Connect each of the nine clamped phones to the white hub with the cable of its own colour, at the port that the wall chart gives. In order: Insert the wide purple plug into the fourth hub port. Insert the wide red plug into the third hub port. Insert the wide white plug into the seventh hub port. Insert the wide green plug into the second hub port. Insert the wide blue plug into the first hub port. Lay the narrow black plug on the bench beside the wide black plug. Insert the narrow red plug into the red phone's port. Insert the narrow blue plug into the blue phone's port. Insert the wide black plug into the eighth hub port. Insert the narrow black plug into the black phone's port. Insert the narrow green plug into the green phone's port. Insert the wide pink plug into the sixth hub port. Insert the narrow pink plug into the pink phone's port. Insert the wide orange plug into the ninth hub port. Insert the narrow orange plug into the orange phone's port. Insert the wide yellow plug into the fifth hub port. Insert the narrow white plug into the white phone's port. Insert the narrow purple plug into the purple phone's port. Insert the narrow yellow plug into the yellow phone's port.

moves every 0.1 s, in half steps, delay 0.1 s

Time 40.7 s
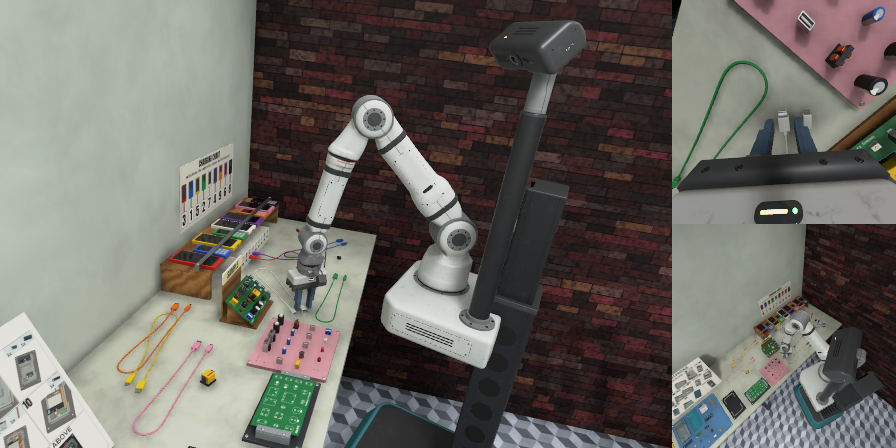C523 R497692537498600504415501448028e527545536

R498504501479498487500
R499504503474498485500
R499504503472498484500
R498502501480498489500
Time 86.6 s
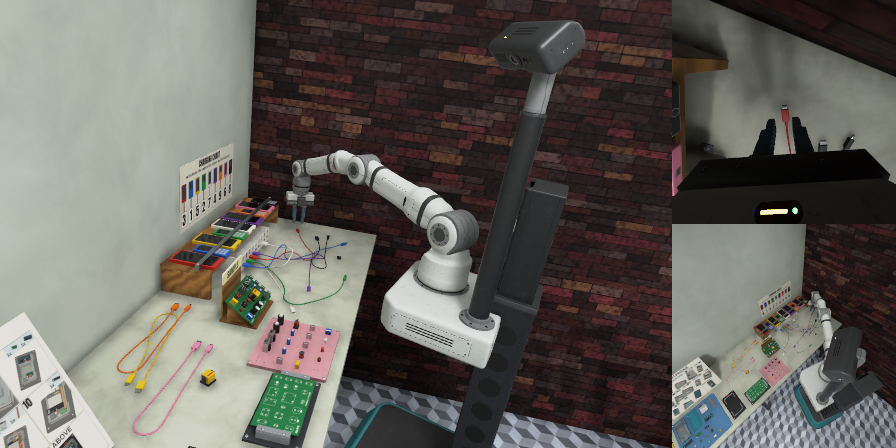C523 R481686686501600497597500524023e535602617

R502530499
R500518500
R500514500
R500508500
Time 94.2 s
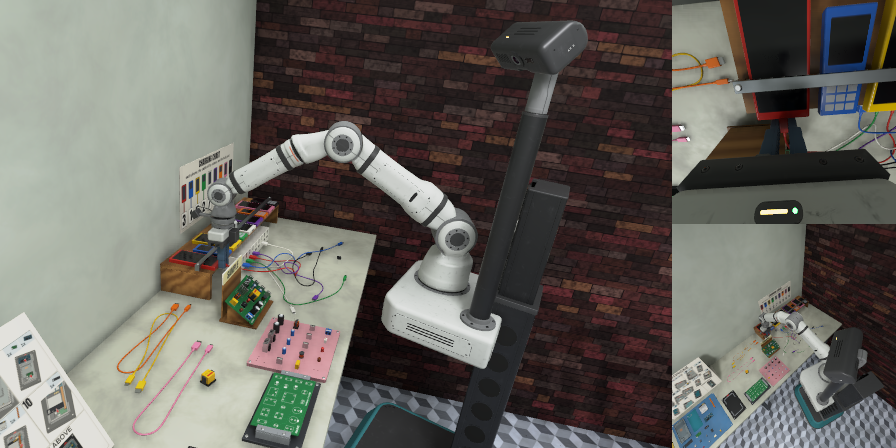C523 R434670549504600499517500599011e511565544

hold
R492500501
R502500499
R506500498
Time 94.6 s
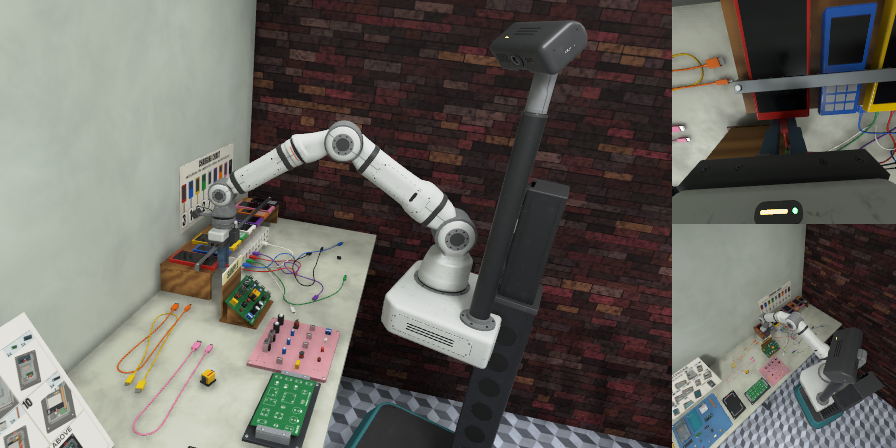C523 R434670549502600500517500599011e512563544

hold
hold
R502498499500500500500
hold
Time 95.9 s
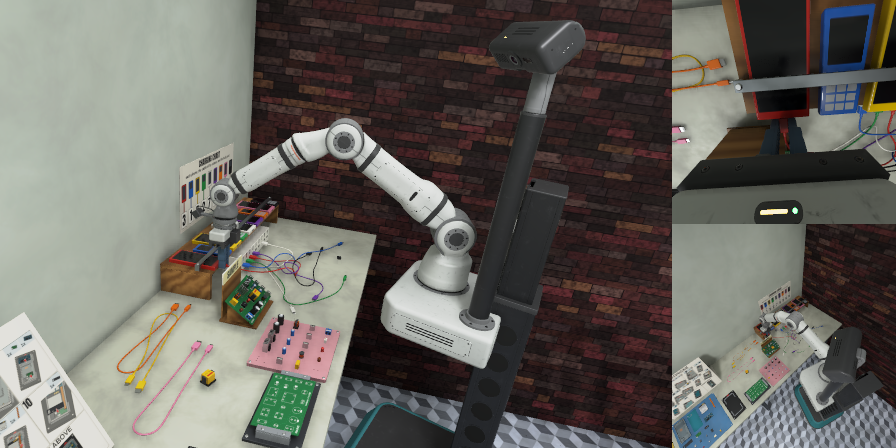C523 R434670549501600500517500599018e513562544

R500500500
hold
hold
R502496499500500500494
R504478500
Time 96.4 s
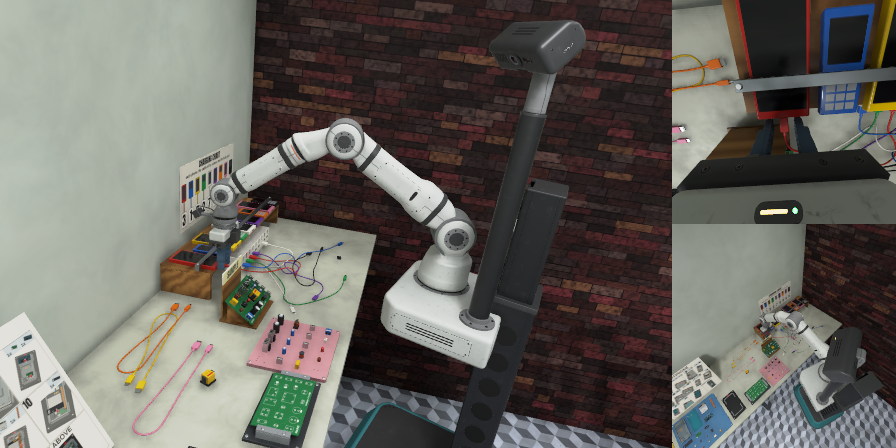C523 R434669549501600500517500599028e513562544

R508454499499500498500
R512422502499502498500
R516404508500506500500
R537408537501520502500
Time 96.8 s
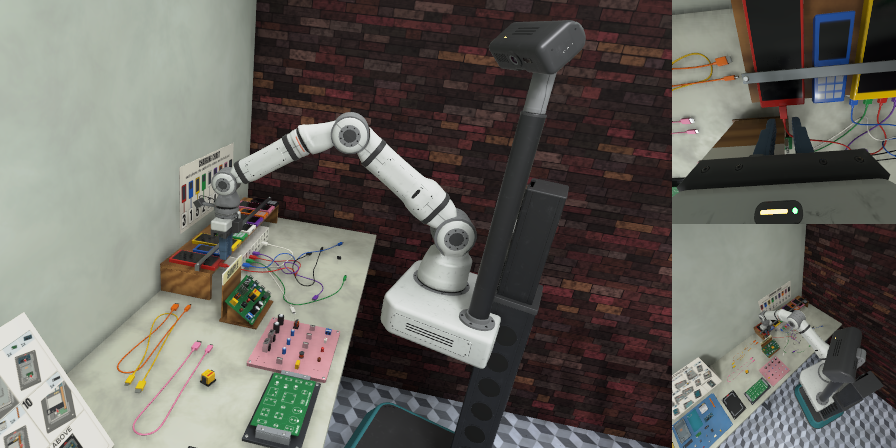C523 R436656549502600500518500598022e518555544

R561430568501536502500
R577470596501550502500
R581502607501556502500
R583520611503558503500
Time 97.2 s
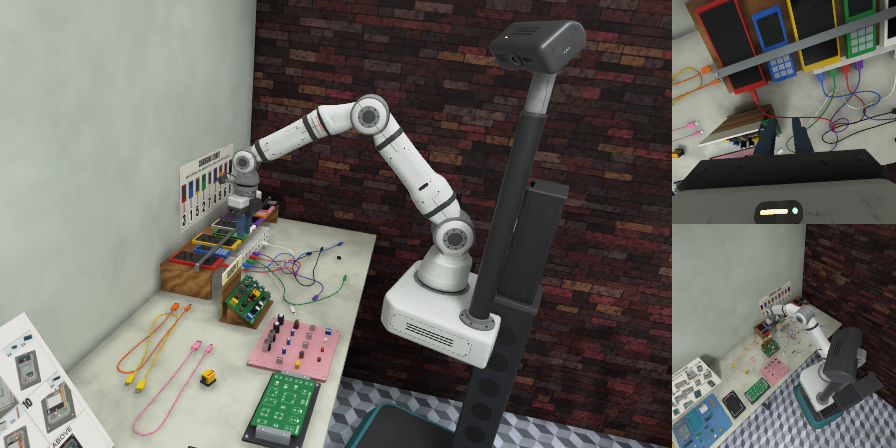C523 R450648566500600500547500588022e530544551

R584520612503558503500
R584516612503558503500
R584516612503558501500
R584514612504558500500
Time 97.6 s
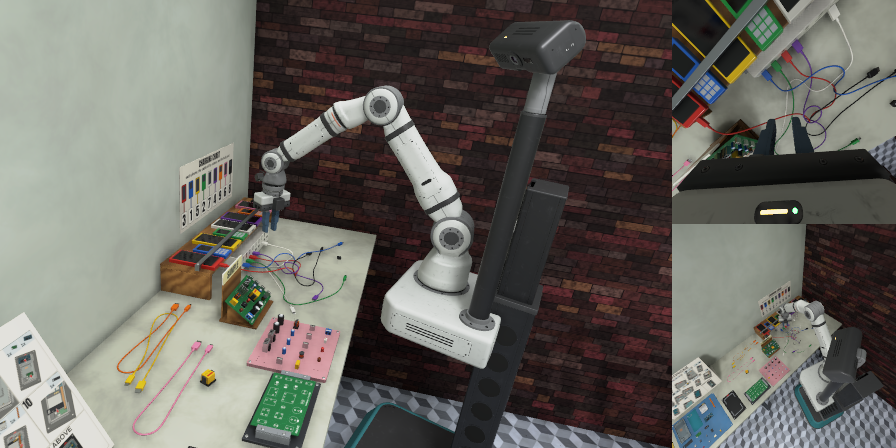C523 R467652588498600502578500562022e538539560

R586514612504558500500
R586514612505558502500
R586516612504558500500
R584518614504558500500
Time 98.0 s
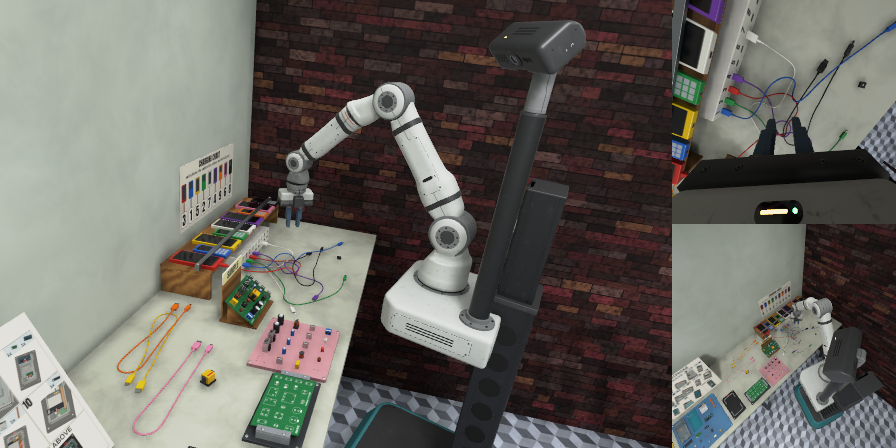C523 R484655610499600506596500526022e546537570

R584520612506558500500
R586522612506558500500
R585524610506558498500
R586528612504558498500
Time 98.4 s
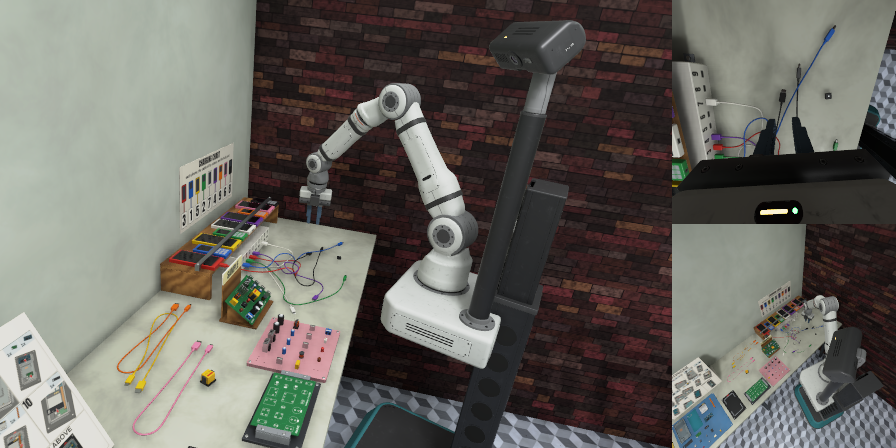C523 R501660632502600509599499486022e551539581

R583530611506556498500
R584536608506556498500
R580540603506554498500
R568552586504544498500
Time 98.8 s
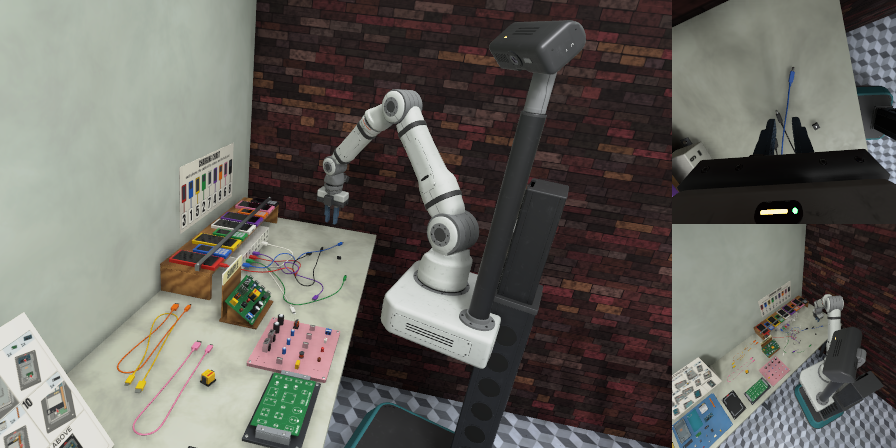C523 R518667654507599510586499449022e555545594

R551560565504532498500
R528558536502518499500
R510548513502508499500
R501528502
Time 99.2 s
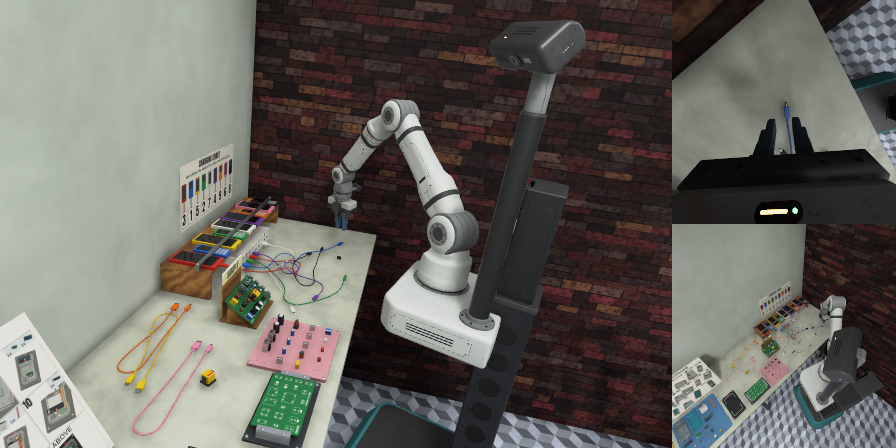C523 R526678663509599509577499436022e555552603

hold
hold
hold
R501514497500502500500
R504532494
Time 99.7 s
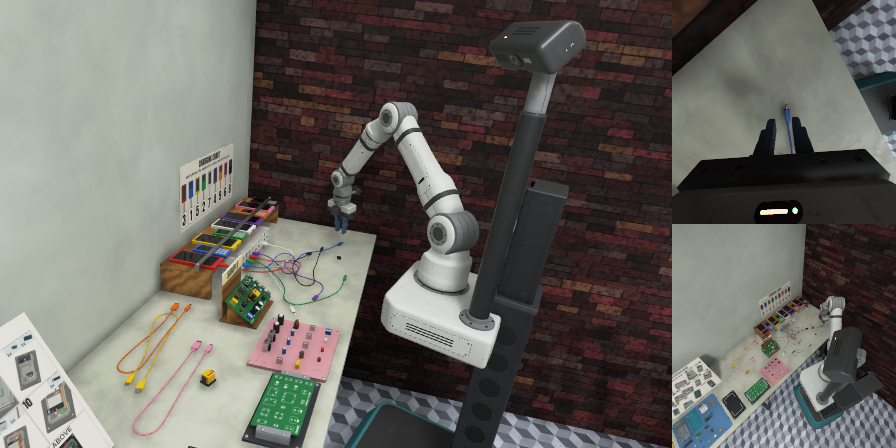C523 R525679663509599510577500436022e554553604

R503548492500502500500
R502548495501502502500
R502542495
R504530498
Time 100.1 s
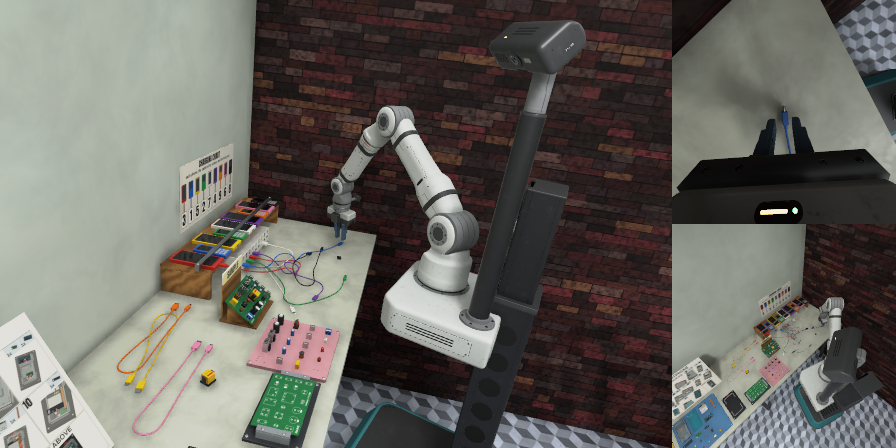C523 R526688661509599510576500435022e552558607

R502520499
R500512500
R500508500
R500508500
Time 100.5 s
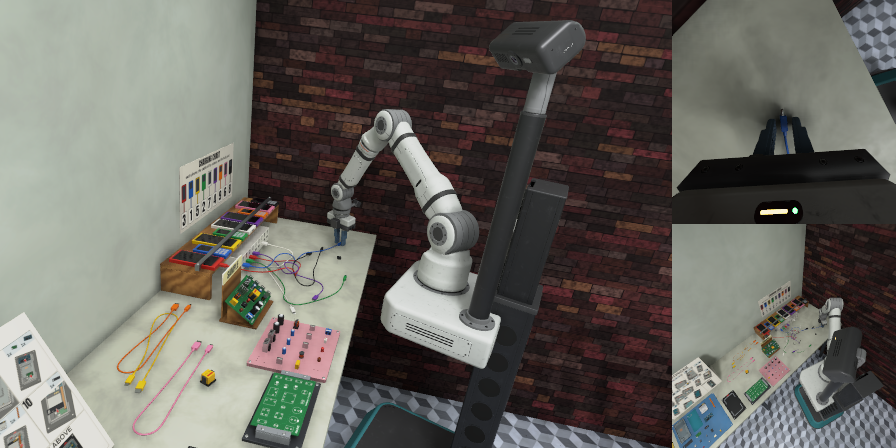C523 R526692661508599510576500435022e551560608

R500506500
R500504500
R500502500
hold
hold
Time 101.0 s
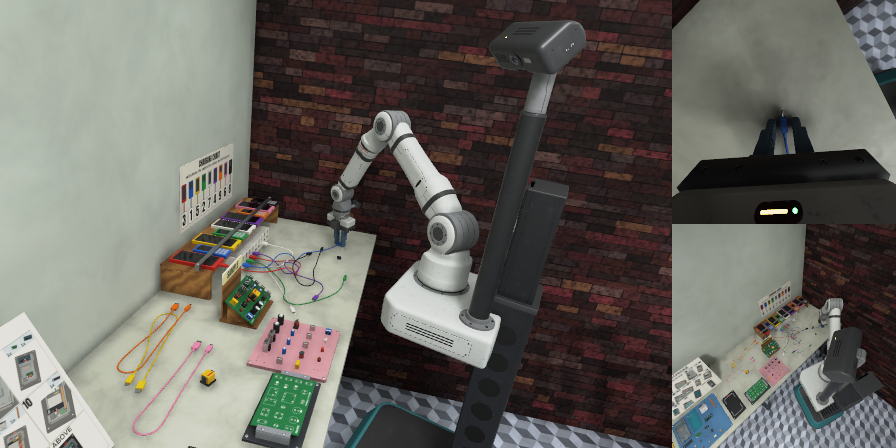C523 R526693661508599510576500435022e551561608

R500502500500500500477
hold
hold
R498502501
hold
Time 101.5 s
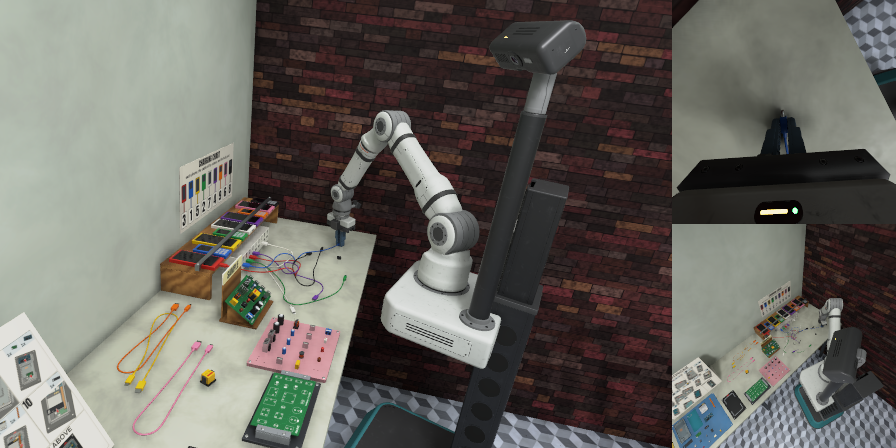C523 R526693661509599510576500435009e551561608

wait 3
R497480499500498500500
R493454499500494500500
R479420496500478500500
R461402490500460500500
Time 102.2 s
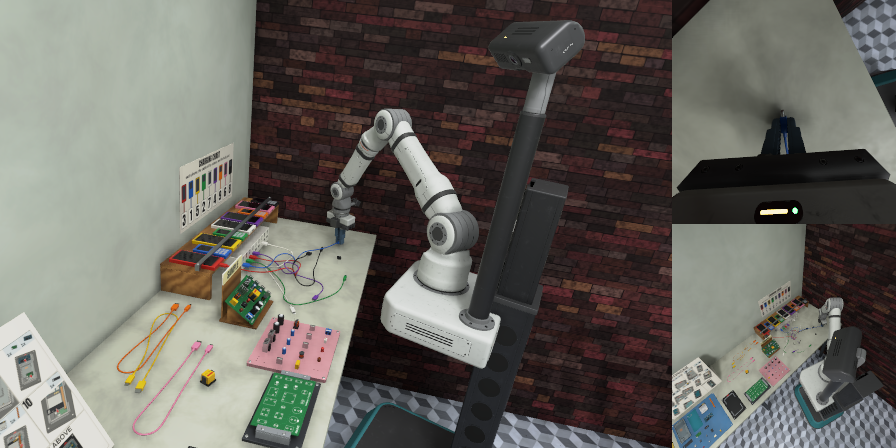C523 R525687661508599510578500437009e552556605

R436394481500440500500
R418396469502426499500
R406404452502420499500
R402418437500422500500
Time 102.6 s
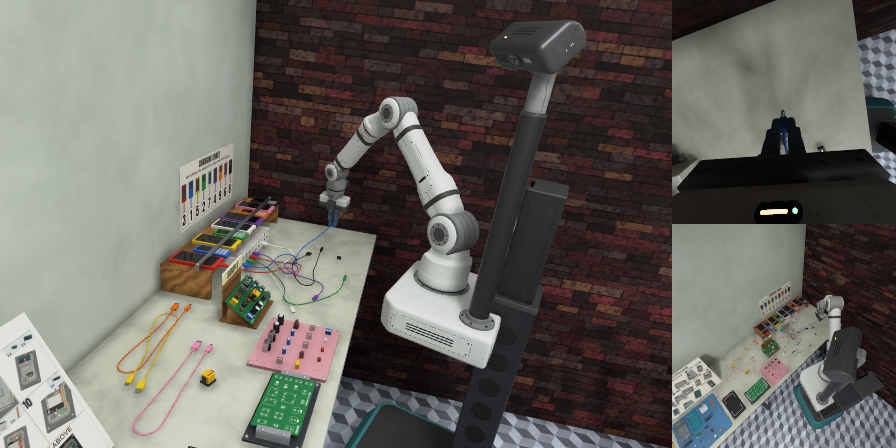C523 R512667657503599514597500476009e552545593

R400432422500426500500
R401442413500430500500
R401448407500434500500
R404452404500436500500
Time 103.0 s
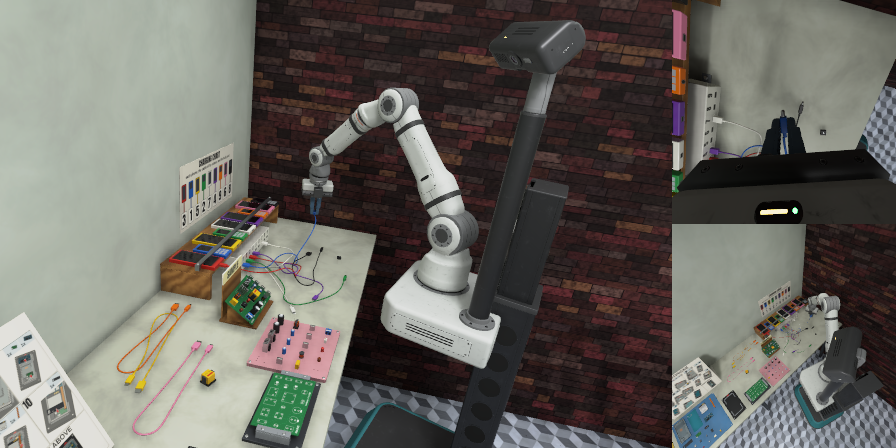C523 R492653641497599514596500526009e548540581

R409464397500436500500
R416478386500438500500
R425496377498444501500
R435510371498448501500
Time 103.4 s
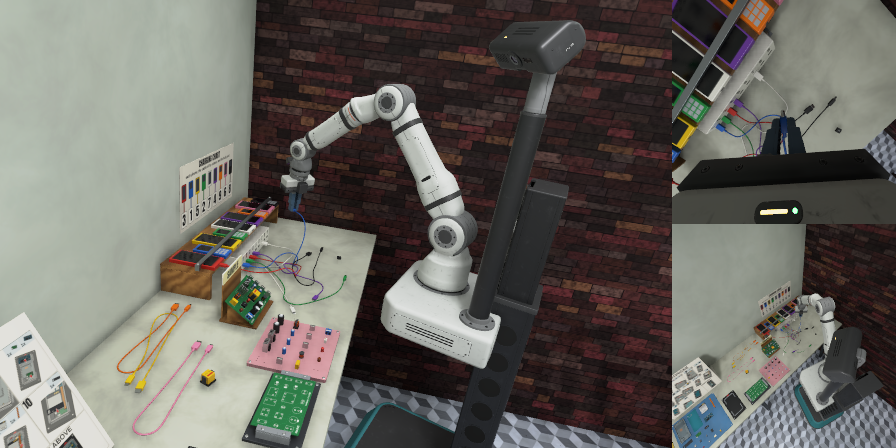C523 R474647620491599512576499565009e544538570

R444520370498452501500
R447524368501454502500
R449528367501454502500
R449530367498454501500
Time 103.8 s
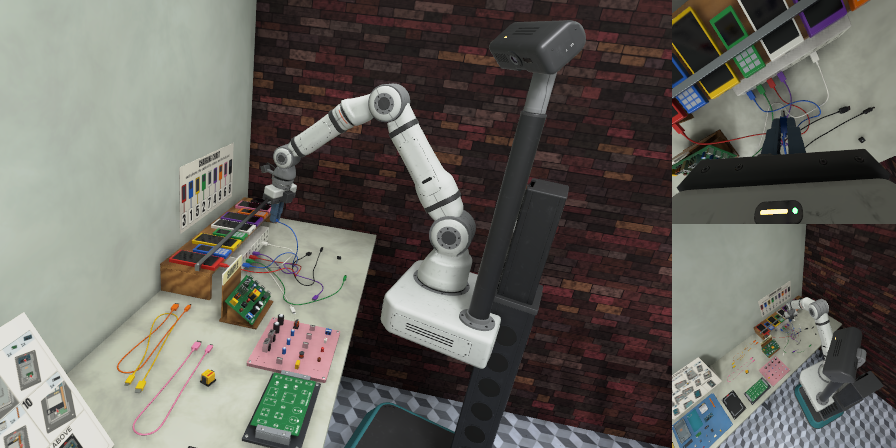C523 R462651594488599508551499586009e538538560

R445536373498456501500
R441544384498460501500
R440558412498470501500
R441566447498480501500
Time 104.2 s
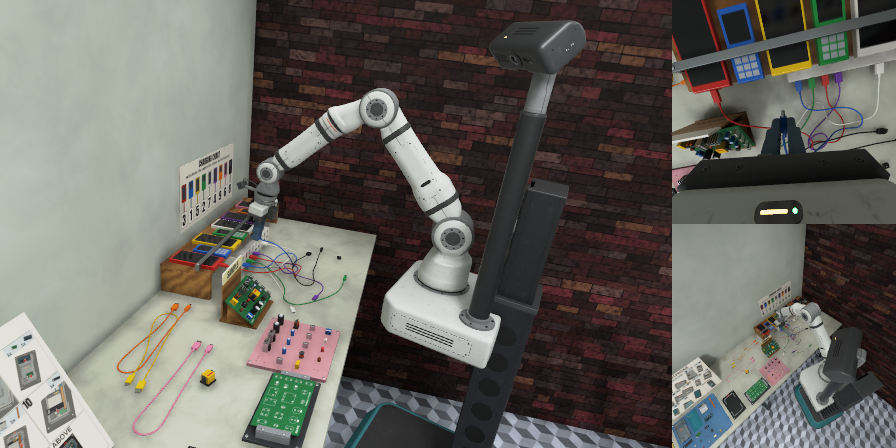C523 R451659569486599504523500597009e529544552

R452560479
R468544496501496502500
R484522502
hold
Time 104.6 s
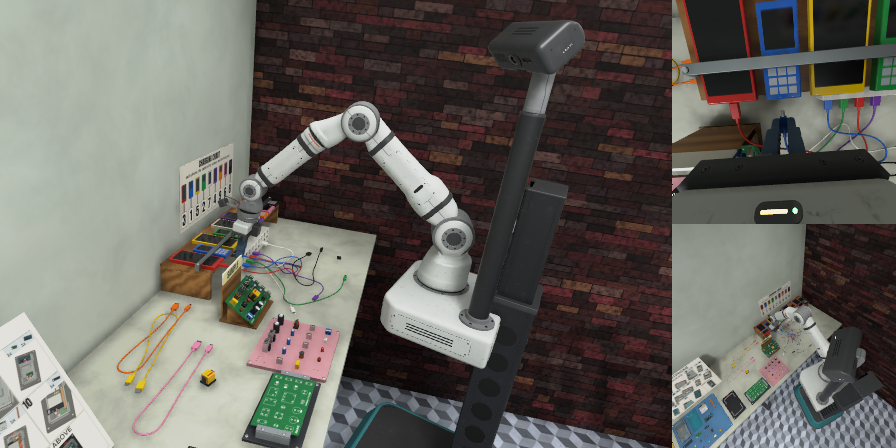C523 R442669565485599503516500599009e521552551

hold
hold
hold
R496500506
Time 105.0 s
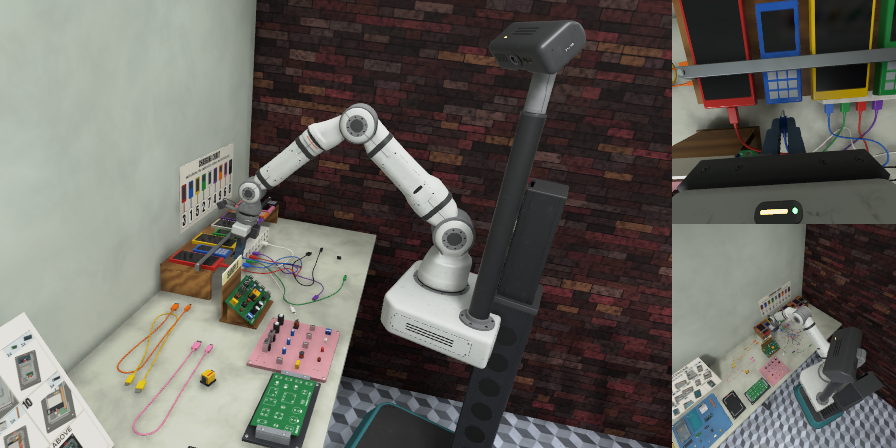C523 R442670565485599503517500599009e521552551

R492500508
R488500507
R488498503
R488498503
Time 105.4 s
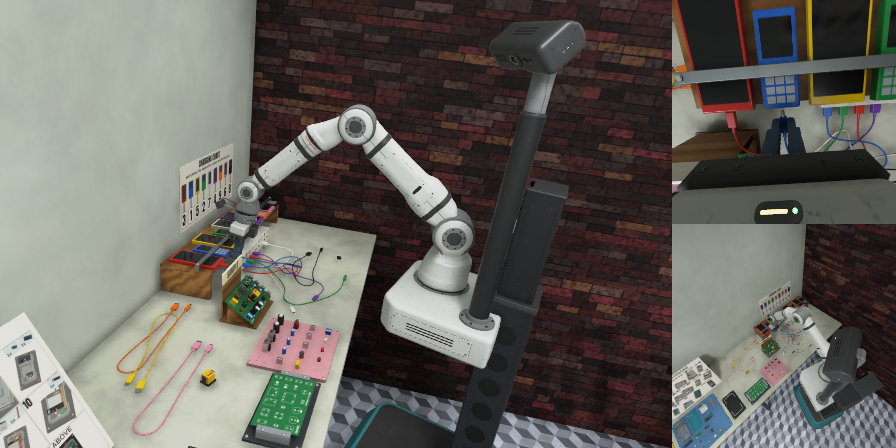C523 R440670566485599503517500599009e520554552

R486498504
R482498503
R478498505
R476500506499502503500
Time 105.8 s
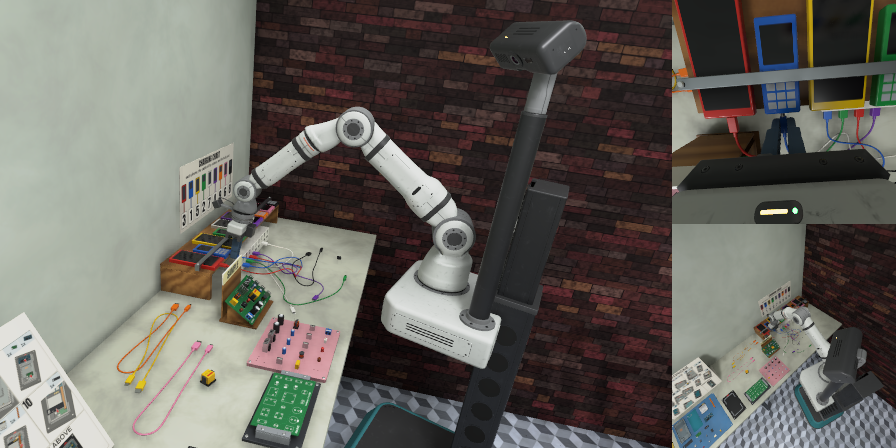C523 R438670566487599502516500599009e518556552

R474500504
hold
hold
R493500503
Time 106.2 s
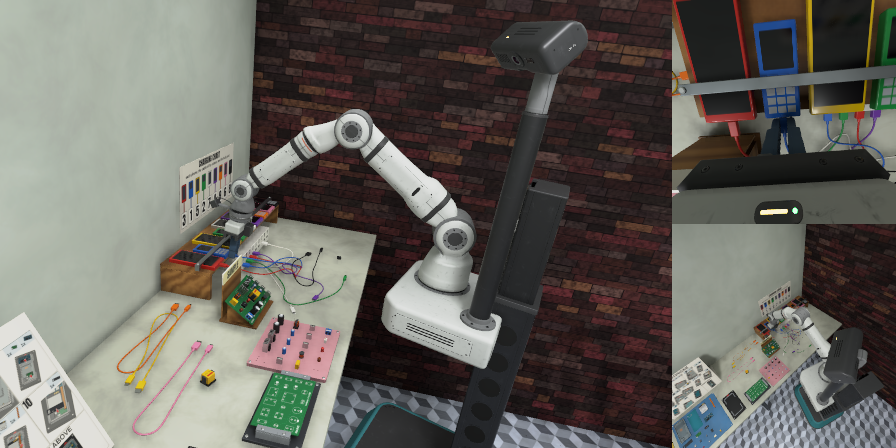C523 R437670567488599502517501598009e518557552

R503500501
R504500500
hold
hold
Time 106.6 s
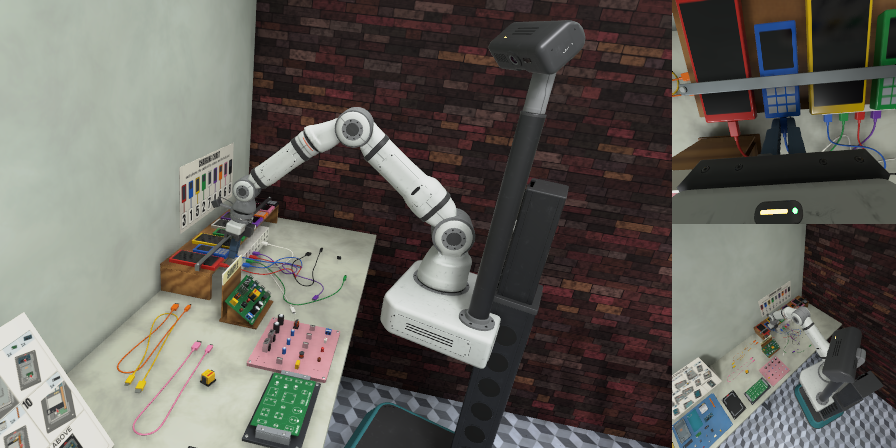C523 R437670567485599502517501599009e519555552

R500498500500500500500
hold
hold
hold
R502498499500500500519
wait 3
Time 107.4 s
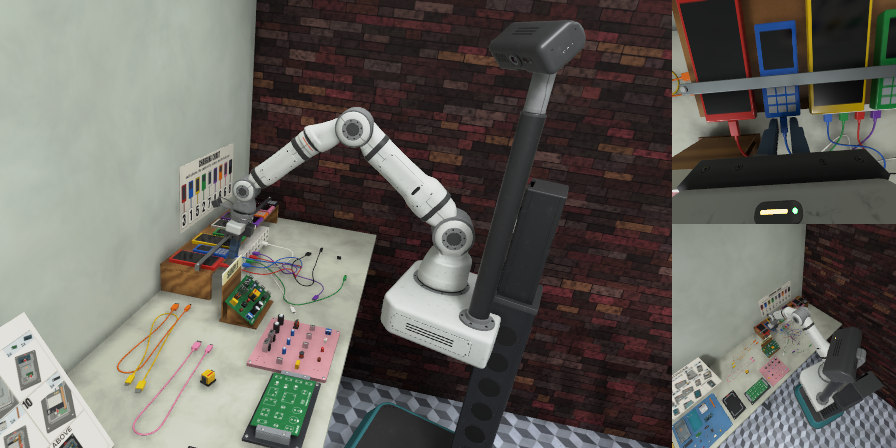C523 R437670566485599502517501599025e519555552

hold
hold
R507478501502500499500
R516456506502504499500
R535438527503520501500
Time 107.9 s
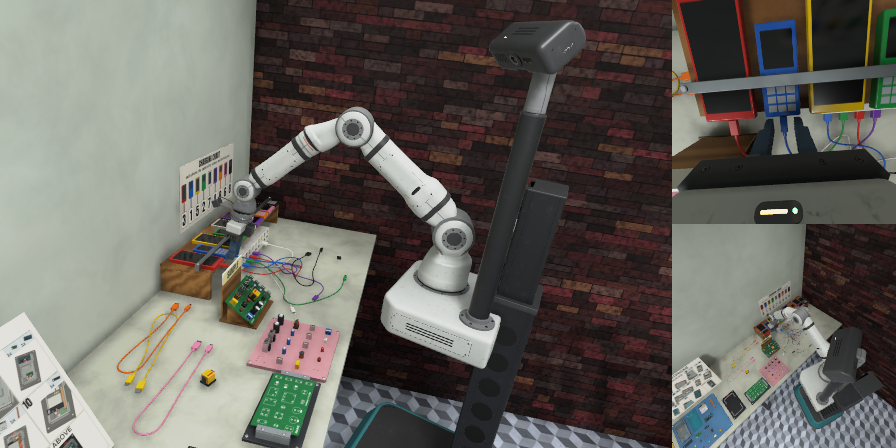C523 R438667567485599503517500599028e521553552

R556438552501540502500
R576456583501560502500
R586478603501572502500
R590494612500578500500
